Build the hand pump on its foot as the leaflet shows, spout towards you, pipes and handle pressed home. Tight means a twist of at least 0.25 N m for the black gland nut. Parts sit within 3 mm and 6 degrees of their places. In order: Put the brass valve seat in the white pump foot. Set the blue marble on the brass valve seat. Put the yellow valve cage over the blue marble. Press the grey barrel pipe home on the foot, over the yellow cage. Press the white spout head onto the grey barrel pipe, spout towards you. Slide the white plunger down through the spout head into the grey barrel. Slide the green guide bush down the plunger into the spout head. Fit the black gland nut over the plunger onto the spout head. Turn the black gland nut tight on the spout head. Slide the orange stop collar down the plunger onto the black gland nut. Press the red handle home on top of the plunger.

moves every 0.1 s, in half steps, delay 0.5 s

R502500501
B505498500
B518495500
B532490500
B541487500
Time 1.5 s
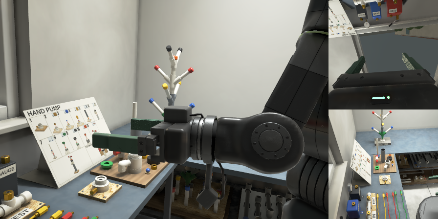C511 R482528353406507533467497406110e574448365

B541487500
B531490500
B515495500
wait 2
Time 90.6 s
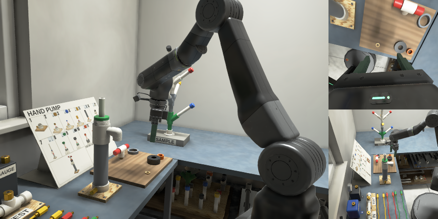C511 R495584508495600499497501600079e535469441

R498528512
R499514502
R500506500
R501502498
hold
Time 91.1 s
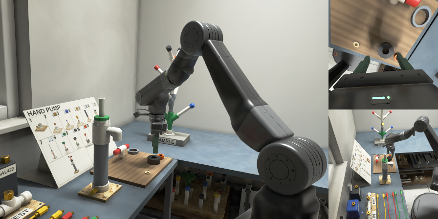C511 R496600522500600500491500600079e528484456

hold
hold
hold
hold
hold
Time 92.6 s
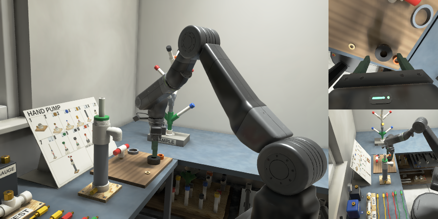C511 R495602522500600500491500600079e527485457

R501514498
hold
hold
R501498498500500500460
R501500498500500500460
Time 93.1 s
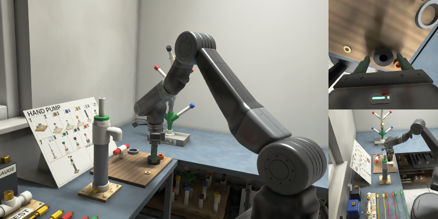C511 R495610522501600500491500600079e525490460

R501500498500500500460
R501498498500500500460
R501498498500500500490
R501498498502500501490
R501498498502500501490
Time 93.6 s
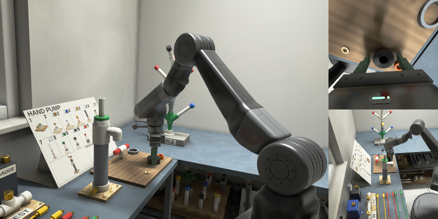C511 R495611522501600500491500600062e524490460

R501498498500500500500
hold
hold
hold
hold
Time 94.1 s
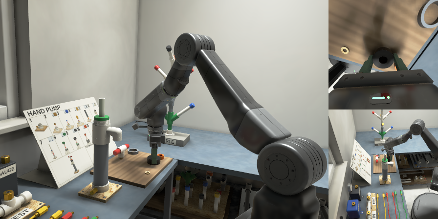C511 R495611522500600500491500600058e525490460

R498476496
R495450493500496500500
R489426482500478500500
R481412470500458500500
R474406460500446500500
R471410454500440500500
R471416454500438500500
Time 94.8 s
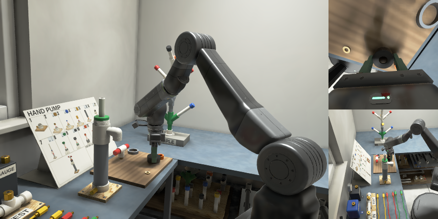C511 R494604521501600500488500599058e526487458

R469422456499438502500
R469426456497438500500
R471430454498438499500
R469432453500438500500
R471434454500438500500
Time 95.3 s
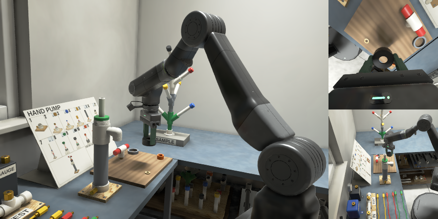C511 R488582511500600501443500582058e529474444

R469436456499438502500
R468438454499436502500
R469438453500436500500
R471438451500438500500
R467436449499438502500
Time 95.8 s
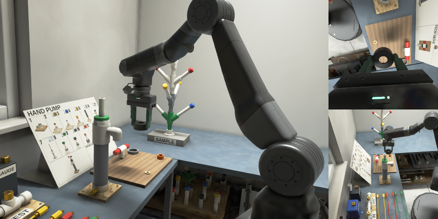C511 R479563499501600500407500536058e532466433

R465436449499438502500
R463434445500438500500
R461434441500438500500
R458434435499440502500
R453436431499444502500
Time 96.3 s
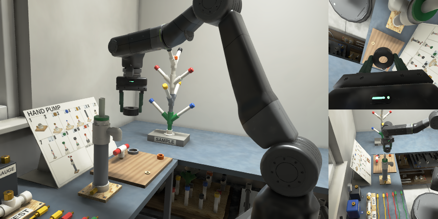C511 R469544485500600500404500471058e533462423

R453450429500456500500
R456470434500472500500
R473496458
R490512481497496500500
R500514494
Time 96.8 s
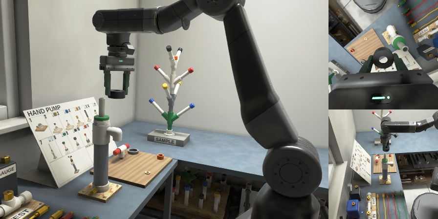C511 R457527467499600500434500425058e533460415

R503508497500500500500
hold
R503500500
hold
hold
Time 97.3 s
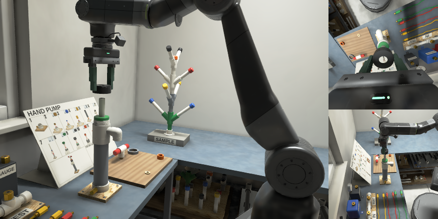C511 R451527459500600499442499419058e530460412

hold
hold
hold
R504496501
hold
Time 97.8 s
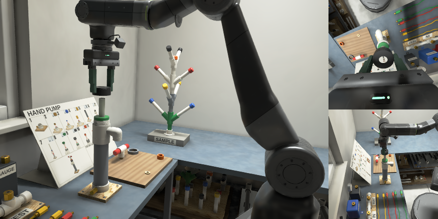C511 R451528459500600500441500419058e530460412

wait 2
R504506498502500501500
R505510497
R505510497
R503510500
R503510500
R503508500
R504508498
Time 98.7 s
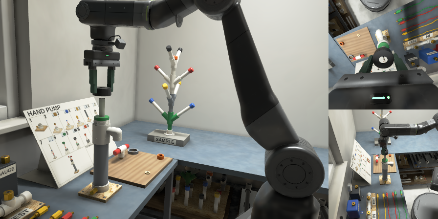C511 R452529459500600500441500419058e531460411

R504510498
R503512500
R503514500
R503520500
R503530500
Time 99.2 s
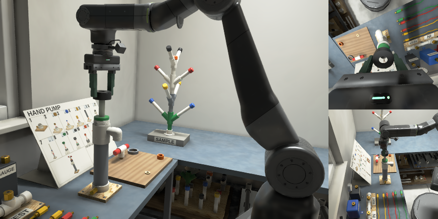C511 R452532459500600500441500419058e530460411

R503542500
R503548500
R501544498
R503534497
R503524500
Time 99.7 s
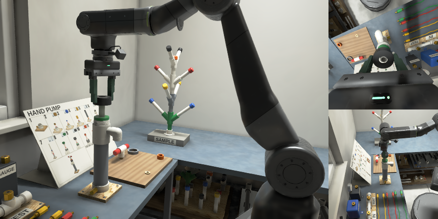C511 R452538459500600500441500419058e529461412

R503516500
R503508500
R503504500499508502500
R503504500499546502500
R503504500499588502500
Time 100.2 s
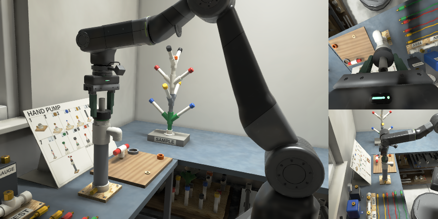C511 R452549459500600500441500419059e527462413

R504504501500606503500
R504504501500610503500
R504504501499610502500
R504504501499610502500
R504504501499610502500
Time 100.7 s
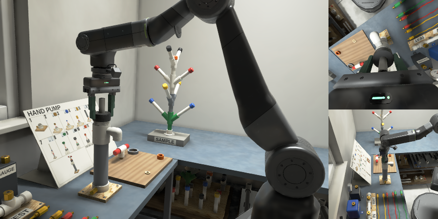C511 R451549459500600501413500451058e527462413

R504504501500610503500
R506504500500610503500
R506504500500610503500
R507504501500610503500
R507504501500610503500
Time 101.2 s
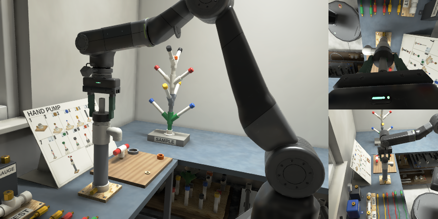C511 R451549459500600501409500541058e526462413

R507504501502610501500
R507504501502610501500
R507504501500610500500
R507504498500610500500
R507504498500610500500
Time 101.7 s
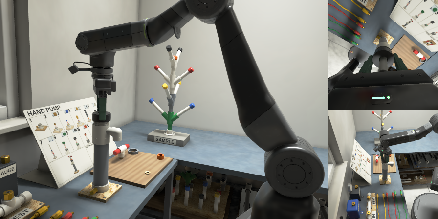C511 R451550459499600500498500600058e527462413

R507504498498610499500
R507504498498610499500
R507504498499610502500
R507504498499610502500
R505504497499610502500
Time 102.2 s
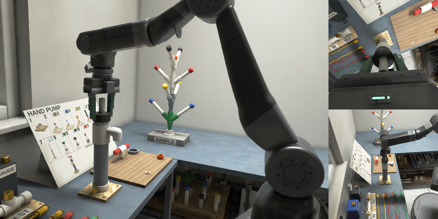C511 R451550459499600501584501553058e527462413

R504504498499610502500
R504504498499610502500
R504504498499610502500
R504504498497610503500
R504504498500610503500
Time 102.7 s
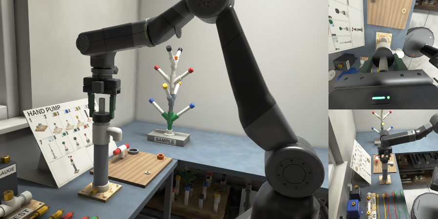C511 R451550459500600501589501455058e527462413

R504504498499602502500
R504504498499564502500
R503504500500524500500
hold
hold
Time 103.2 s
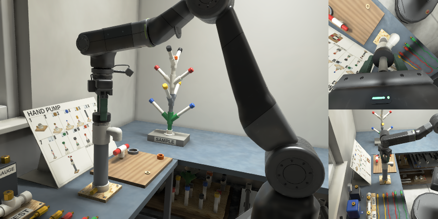C511 R451550459499600500508500400058e527462413

R503504500500500500512
hold
hold
hold
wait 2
R504496498500492500500
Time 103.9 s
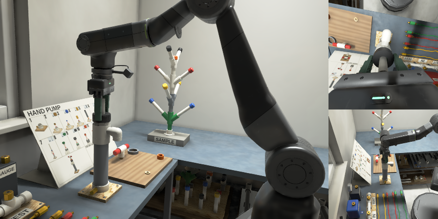C511 R451550459499600500490500401058e527462413

R504496498500454500500
R503498500502414501500
R503498500502396501500
R503498500500392500500
R503498500500392500500
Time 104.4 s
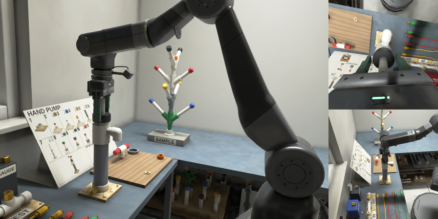C511 R452551459499600500497500400070e527462413

R503498500501392498500
R503498500501392498500
R501498498500392500500
R503498500500392500500
R503498500500392500500
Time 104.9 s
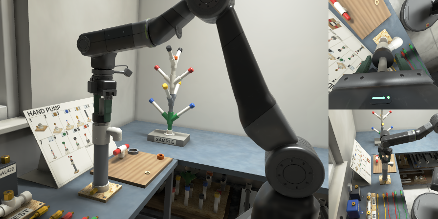C511 R452550459499600500581501442070e527462413

R503500500500392500500
R503500500500392500500
R503498500501392498500
R503498500503392500500
R503498500500392500500
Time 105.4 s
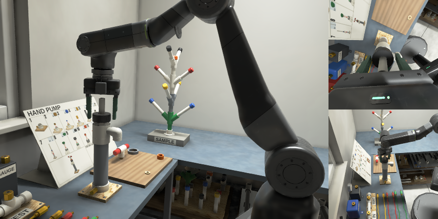C511 R451550459499600500592501540070e527462413

R503498500500392500500
R503498500500392500500
R501498498500392500500
R503498500502392501500
R503498500502392501500
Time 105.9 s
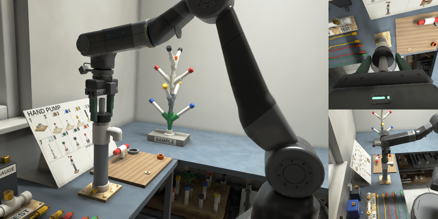C511 R452550459499600500524500597070e527462413

R503498500501392498500
R503498500501390498500
R503498500500390500500
R504498498500392500500
R503498500502392501500
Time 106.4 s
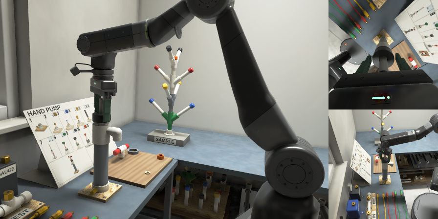C511 R452550459499600500429499570070e527462413

R501498498502392501500
R503498500500392500500
R503498500500400500500
R503498500500438500500
R503498500500478500500
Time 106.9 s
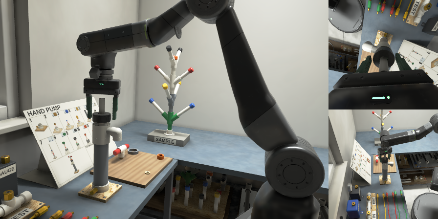C511 R452550459499600500403499475070e527462413

hold
R503498500500500500460
R503498500500500500460
R503498500502500501460
hold
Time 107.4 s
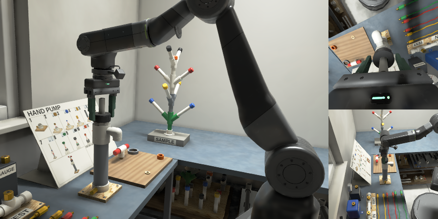C511 R452550459499600500441500419070e527462413

R503498500500502500460
R504498501500502500490
R503498500500508500490
R503498500500546500490
R504498501500586500500
R504498501500604500500
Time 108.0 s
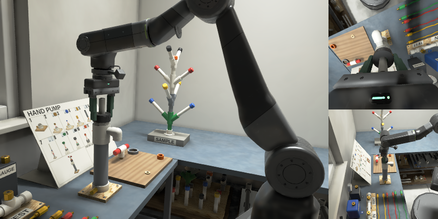C511 R451550459499600500441500419057e527462413

R504498501500608500500
R504498501499608502500
R504498501499608502500
R504498501499608502500
R504498501499608502500
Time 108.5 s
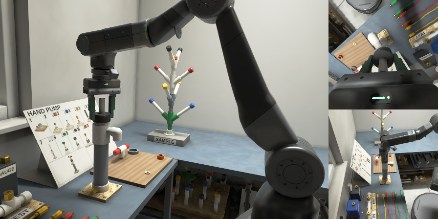C511 R451550459499600501408500461057e527462413

R506498500499608502500
R506498500500610503500
R506498500500610503500
R506498500500608503500
R506498500500608503500
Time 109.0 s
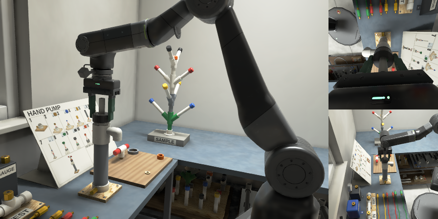C511 R451550459500600501413499550057e526462413

R506498500500608503500
R506498500500608503500
R506498500500608503500
R506498500500608503500
R506498500502608501500
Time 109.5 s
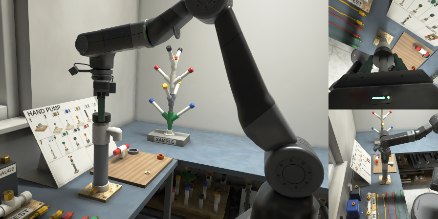C511 R451551459500600500509500600057e526463413

R506498500502610501500
R506498500502610501500
R506498500502608501500
R506498500502608501500
R504498498502608501500
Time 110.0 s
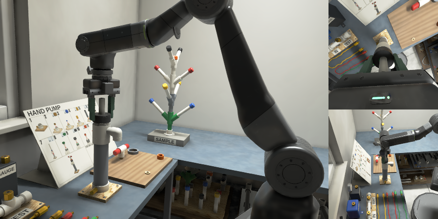C511 R451551459500600500590500544057e526463413

R504498498502608501500
R504498498502608501500
R504498498500608500500
R504498498500608500500
R504498498500602500500
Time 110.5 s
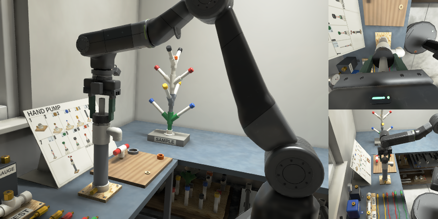C511 R451551459499600500584501446057e527462413

R503498500500564500500
hold
hold
hold
R503498500500500500513
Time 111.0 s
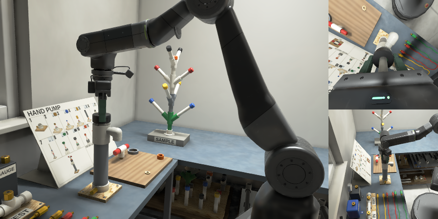C511 R451551459499600500499500400057e527462413

hold
hold
hold
R503498500500476500500
R503498500502432501500
R503498500502402501500
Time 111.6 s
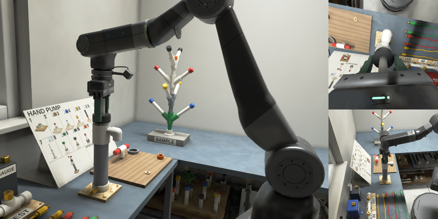C511 R451551459499600500490500401068e527463413

R504498498500394500500
R503500500501392498500
R503500500501392498500
R503498500500392500500
R503498500500392500500
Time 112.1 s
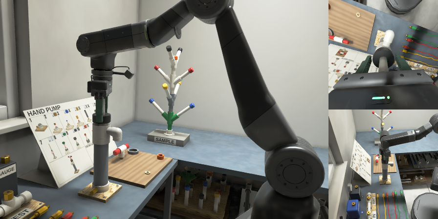C511 R451551459499600501523501403070e527462413

R503498500500392500500
R501498498500392500500
R503498500500392500500
R503498500501390498500
R503498500501390498500
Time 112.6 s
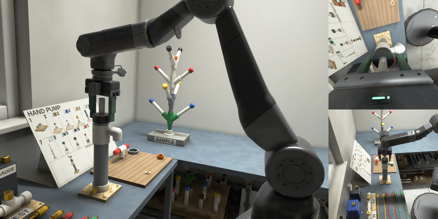C511 R452551459499600501598501479070e527462413

R503498500500392500500
R503498500500392500500
R503498500500392500500
R503498500500392500500
R503498500502392501500
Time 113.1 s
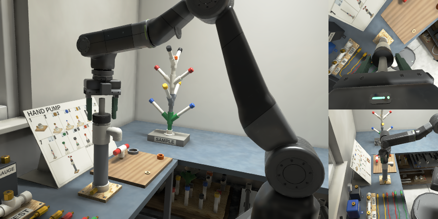C511 R451551459500600501568500573070e526463413

R503498500502392501500
R504498498501392498500
R503500500501392498500
R501500498500392500500
R503498500500392500500
